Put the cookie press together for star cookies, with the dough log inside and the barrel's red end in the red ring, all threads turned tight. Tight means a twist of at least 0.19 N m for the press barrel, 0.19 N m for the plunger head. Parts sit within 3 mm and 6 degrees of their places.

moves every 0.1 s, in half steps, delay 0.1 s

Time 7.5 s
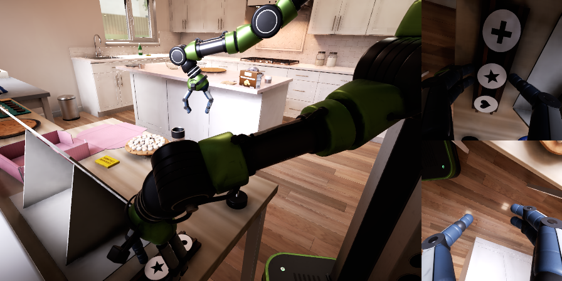C525 R487573485500600500401500511062t500460646i512539646m488539646e549487466 L477598319502600499413502549056t500537645i512464647m488464647e570511330

Lt500496500i500504500m500504500
Lt500488500i500512500m500512500
Li500512500m500512500
Lt500498500i500502500m500502500
Lt500497499i500501499m500503499
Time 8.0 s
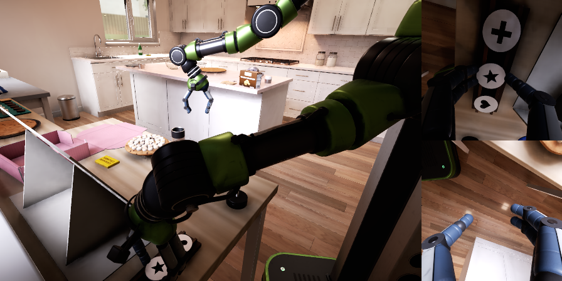C525 R487573485500600500401500511062t500460646i512539646m488539646e549487466 L477598319502600499413502549041t500530646i512472647m488471647e570511330

hold
Lt500494499i500504499m500505499
hold
hold
L502480501
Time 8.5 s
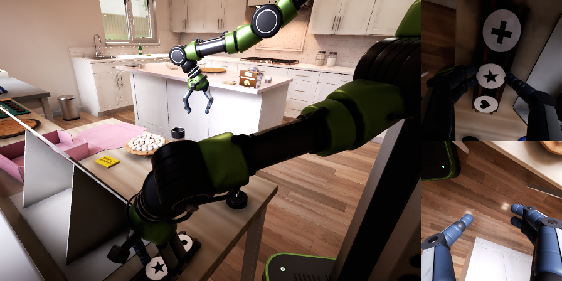C525 R487573485500600500401500511062t500460646i512539646m488539646e549487466 L477598319502600499413502549041t500529645i512471646m488471647e570511330

L504462502
L514446502504502502500
L532444507508504501500
L556460526514508504500
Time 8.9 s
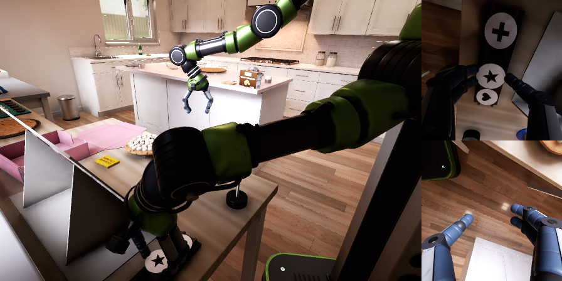C525 R487573485500600500401500511062t500460646i512539646m488539646e549487466 L478593320502600499413502549041t500529645i512471646m488471647e573512331

L574482552517514505500
L570498581514520504500
L554502605508526501500
L534498622500528500500
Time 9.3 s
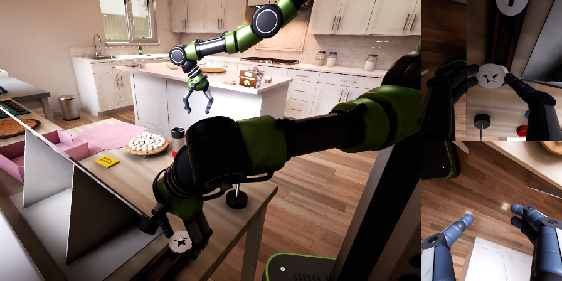C525 R488573485500600500401500511062t500460646i512539646m488539646e549487466 L488589329499600507417495556041t500529645i512471646m488471647e585515333

L523494633496530498500
L516492643492532499500
L515490651492532499500
L515490656494532500500
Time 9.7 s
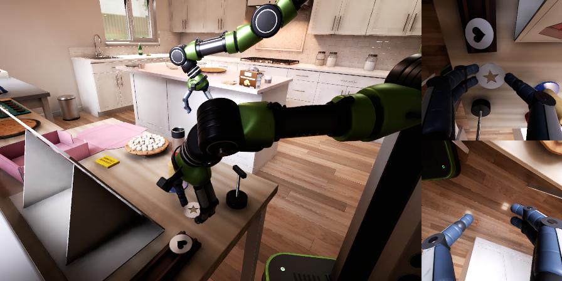C525 R487573485500600500401500511062t500460646i512539646m488539646e549487466 L492589351501600504429498570041t500529645i512471646m488471647e589516337

L515492656497532501500
L513494646497530501500
L510498636500528500500
L505496634500526500500
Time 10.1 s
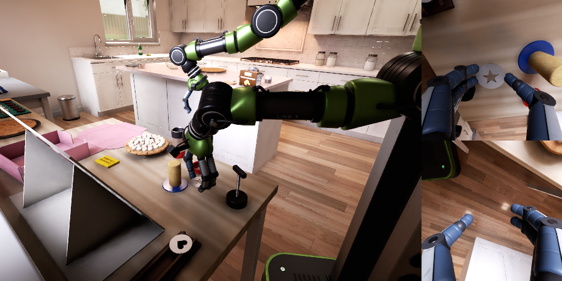C525 R488573485500600500401500511062t500460646i512539646m488539646e549487466 L494588377502600500443501582041t500529645i512471646m488471647e587516341

L504496636500524500500
L502494640497524501500
L503494633497522501500
L501494613497518501500
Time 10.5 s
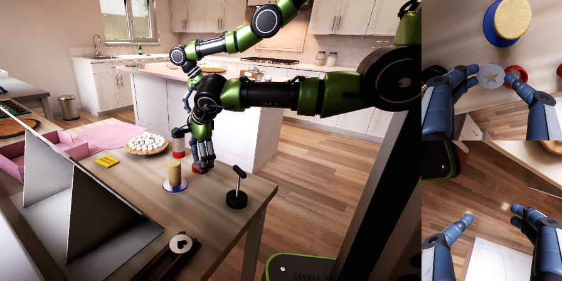C525 R487573485500600500401500511062t500460646i512539646m488539646e549487466 L494587399502600499455502589041t500529645i512471646m488471647e580514348

L500496582499514502500
L502496548
hold
hold
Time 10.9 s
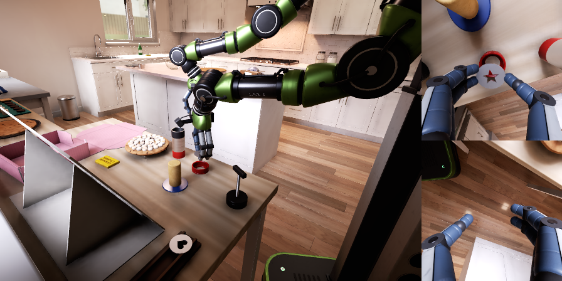C525 R487573485500600500401500511062t500460646i512539646m488539646e549487466 L494587413501600497462503592041t500529645i512471646m488471647e573511355

hold
hold
hold
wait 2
L502500496
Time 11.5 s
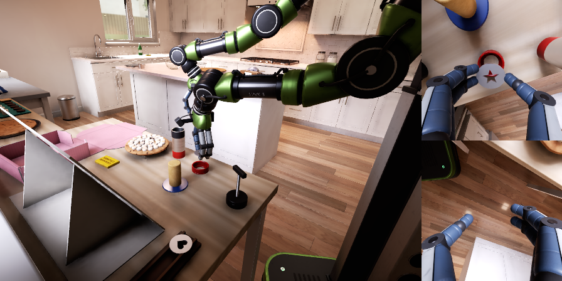C525 R487573485500600500401500511062t500460646i512539646m488539646e549487466 L494587414501600498462502592041t500529645i512471646m488471647e573510356

hold
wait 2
L502508496
L500520496
L500532496501500498500
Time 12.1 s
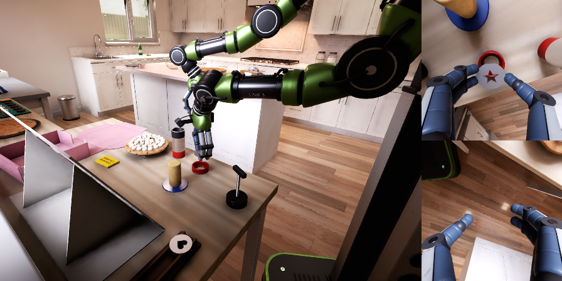C525 R487573485500600500401500511062t500460646i512539646m488539646e549487466 L494588413501600498462502592041t500529645i512471646m488471647e573510356

L500538496
L500536496
L502528496
L502516496
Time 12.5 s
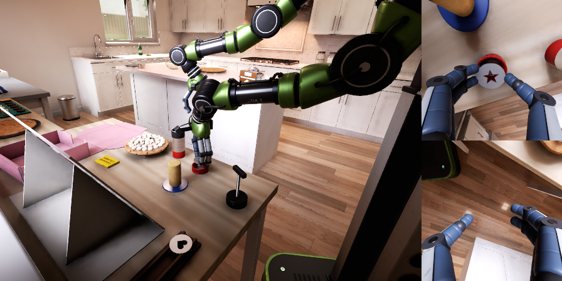C525 R487573485500600500401500511062t500460646i512539646m488539646e549487466 L493594413502600498462502592041t500529645i512471646m488471647e571509357

hold
hold
hold
Lt500496499i500502500m500504499
Lt500499500i500501500m500501500
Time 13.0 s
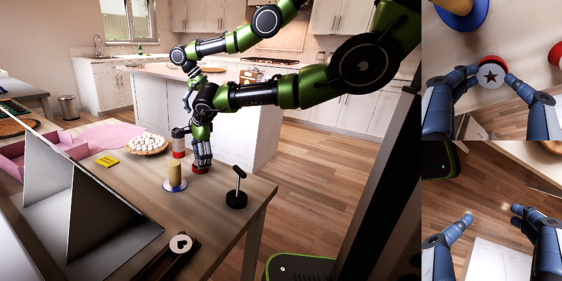C525 R488573485500600500401500511062t500460646i512539646m488539646e549487466 L493595413501600498462502592041t500529645i512471646m488471647e570509357

Lt500501500i500499500m500499500
Lt500502500i500498500m500498500
Lt500503500i500496500m500496500
Lt500504500i500496500m500496500
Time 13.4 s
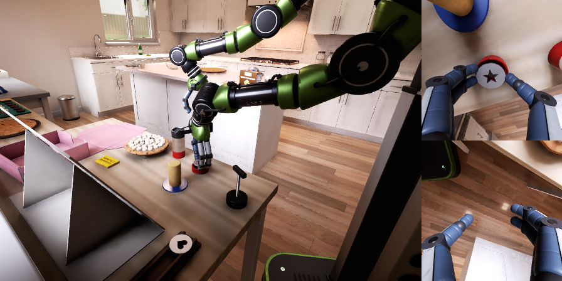C525 R487573485500600500401500511062t500460646i512539646m488539646e549487466 L493596413501600498462502592044t500531646i512470647m488469647e570509357

hold
Lm500499500
hold
Lt500501500
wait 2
R500498489497486501500 L503480499
R493498480495468502500 L500462496
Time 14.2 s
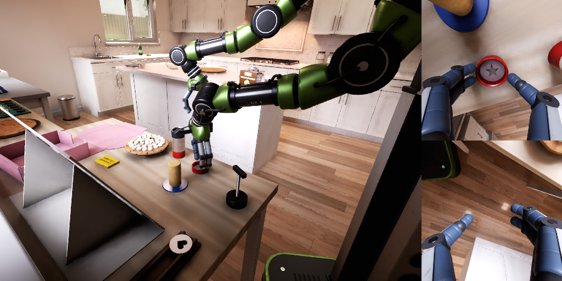C525 R487573485500600500401500511062t500460646i512539646m488539646e549487466 L493596413501600498462502592051t500535645i512467647m488466647e570509357

R486498462490440504500 L487438479500492500500
R478496448486416507500 L471426455498486499500
R476492434484398506500 L454420433498476499500
R474490426484388508500 L445426419496472498500
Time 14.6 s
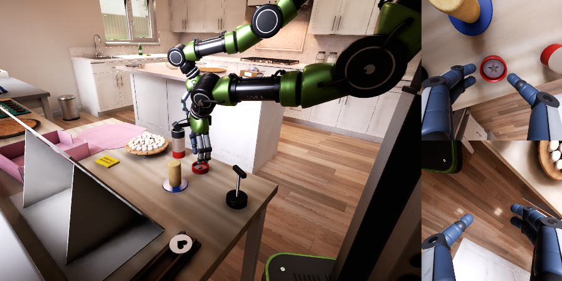C525 R485573480499600494401498483062t500460646i512539646m488539646e548487462 L491587410501600498459502591051t500535645i512466647m488466647e572510355

R474486422484384508500 L438440416498472499500
R476486423484382508500 L434456420499474502500
R478486424485380509500 L440476436499478502500
R478486424485380509500 L452488454501484503500
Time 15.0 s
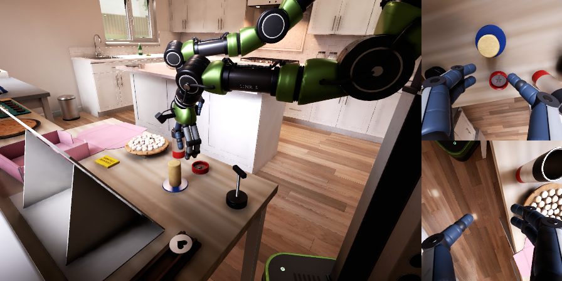C525 R480571468501599484432489427062t500460646i512539646m488539646e551491455 L481577397502600498445503584051t500535645i512466647m488466647e570510351

R478486424487380510500 L472496473
R478486424487382510500
R480486424489382511500 L500500496
R480486422489382511500
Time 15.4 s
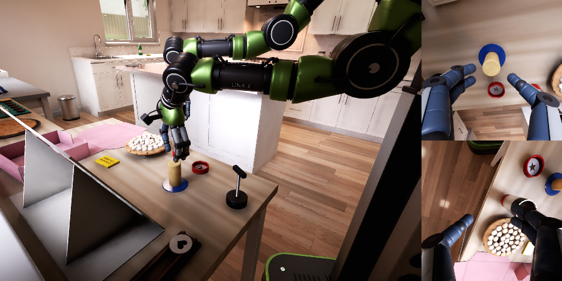C525 R476569455509598480495480402062t500460646i512539646m488539646e556496448 L475576391502600498439502580051t500535645i512466647m488466647e567509350

R481486425491386511500
R484488430494396510500
R486490444494416508500 L502498501500498500500
R491494459497438507500
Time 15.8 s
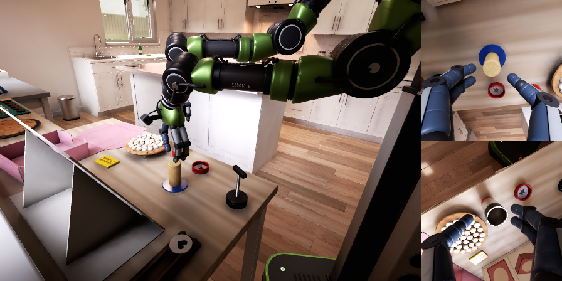C525 R473567442517597483557477421062t500460646i512539646m488539646e560499444 L475576391501600498440502580051t500535645i512466647m488466647e566509350

R497496477498464506500
hold
hold
hold
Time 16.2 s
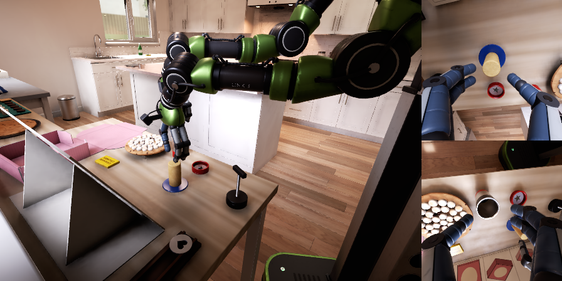C525 R471567437518598487577478441062t500460646i512539646m488539646e561500442 L475576391501600498439502579051t500535645i512466647m488466647e566509350

hold
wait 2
R504496500
hold
hold
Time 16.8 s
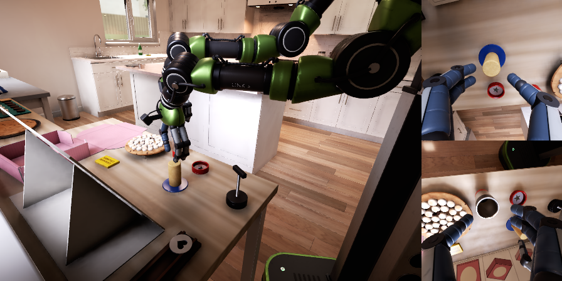C525 R471567437518598487577478441062t500460646i512539646m488539646e561500442 L475576391501600498439502579051t500535645i512466647m488466647e566509350

hold
L502498501
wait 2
R502514501
R502530501498500499500
R502548501
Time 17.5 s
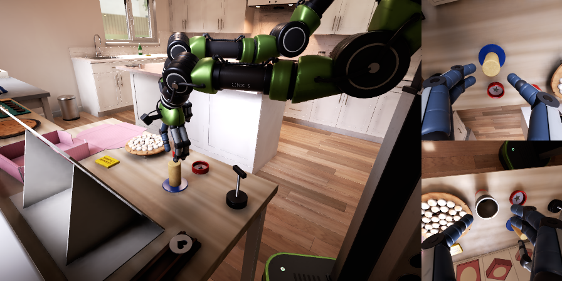C525 R472568437518598487577478441062t500460646i512539646m488539646e562500442 L475576391501600498439502579051t500535645i512466647m488466647e566509350

R500554500
R500554500
R502546501
R502528501
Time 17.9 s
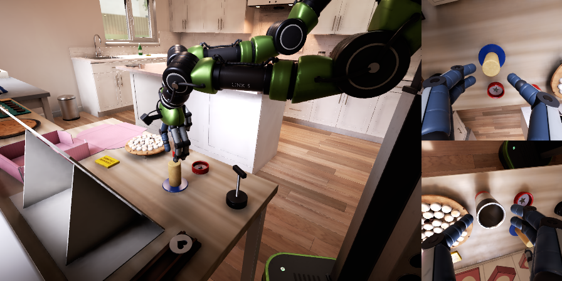C525 R471577437518597486577477441062t500460646i512539646m488539646e559498442 L475576391501600498439502579051t500535645i512466647m488466647e566509350

hold
hold
R504498500
hold
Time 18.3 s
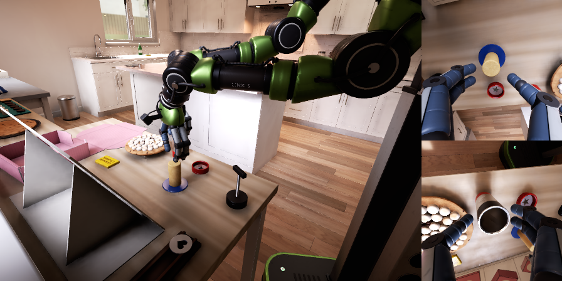C525 R471579437518597486577477441062t500460646i512539646m488539646e558497442 L475576391501600498439502579051t500535645i512466647m488466647e566509350

hold
Rt500508500i500492500m500492500
Rt500512500i500488500m500488500
Rt500512500i500488500m500488500
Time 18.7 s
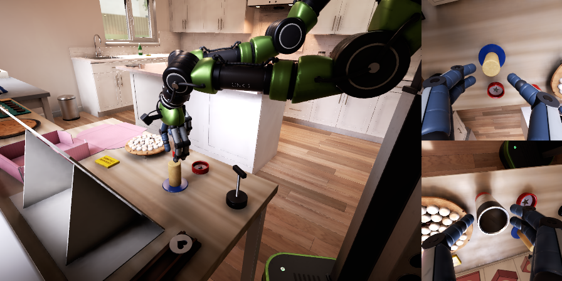C525 R471579437518597486577477441055t500463646i512536646m488536646e558498442 L475576391501600498439502579051t500535645i512466647m488466647e566509350

Rt500503499i500498500m500498500
Rt500506498i500496499m500496499
Rt500512496i500492498m500492498
Rt500513497i500490498m500490498
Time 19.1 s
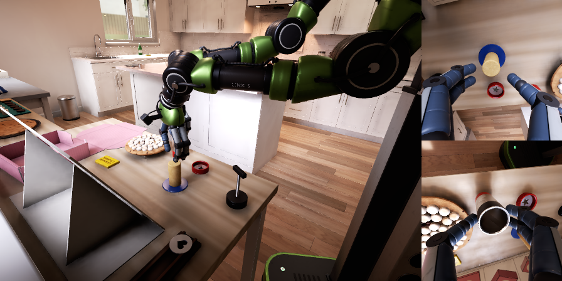C525 R471579437518597486577477441045t500469645i512531646m488531647e558498442 L475576391501600498439502579051t500535645i512466647m488466647e566509350

Rt500513497i500490498m500489498
Ri500489498
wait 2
L504512500
L504526500
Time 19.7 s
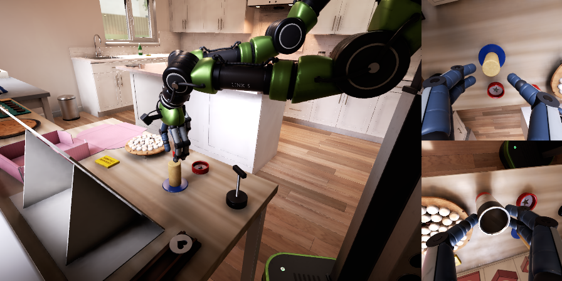C525 R471579437518597486577477441043t500470645i512530646m488530646e558498442 L475576391501600498439502579051t500535645i512466647m488466647e566509350

L505542498
L505548498
L503548499
L503540499
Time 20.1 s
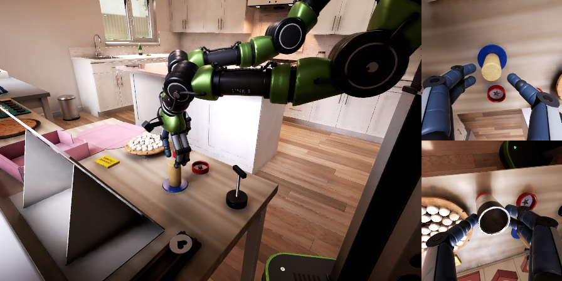C525 R471579437518597486577477441043t500470645i512530646m488530646e558498442 L475582391502600498439502579051t500535645i512466647m488466647e566508351

L502524501499500502500
hold
hold
hold
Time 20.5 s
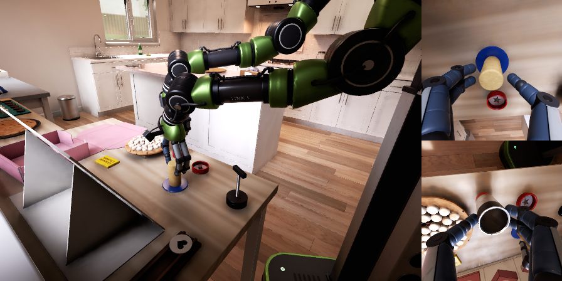C525 R471579437518597486577477441043t500470645i512530646m488530646e558498442 L475587391501600498439502579051t500535645i512466647m488466647e565508351

hold
L503498499t500492500i500508500m500509500
Lt500488500i500512500m500512500
Lt500488500i500512500m500512500
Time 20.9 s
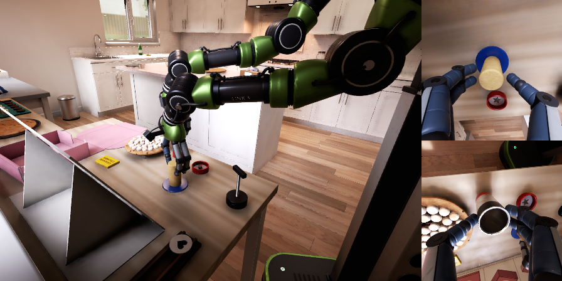C525 R471579437518597486577477441043t500470645i512530646m488530646e558498442 L475587391501600498439502579045t500532646i512470647m488470647e565508351

Lt500497499i500502499m500503499
Lt500497499i500502499m500502499
hold
Lt500494499i500505499m500504499
